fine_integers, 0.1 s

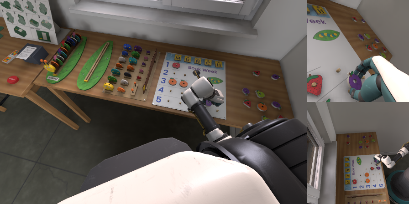R 302 -451 815, -1 0 -100, -14 -99 0, 32, tips 15 22 124, 24 70 125, 6 68 125, -10 43 56, -22 42 51. Base. Camera 56 -30 1497, 46 -18 -87, -36 -93 0
30231,-45096,81512,31312,-2170,-108,3204,1471,2194,12422,2381,6959,12517,640,6837,12489,-1008,4254,5602,-2201,4220,5062,0,0,0

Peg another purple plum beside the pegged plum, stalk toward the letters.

30206,-44946,81622,31313,-2170,-106,1741,1670,3872,12063,2270,6125,12322,602,6173,12256,-1054,4203,5664,-2165,4221,5049,-5,-37,0
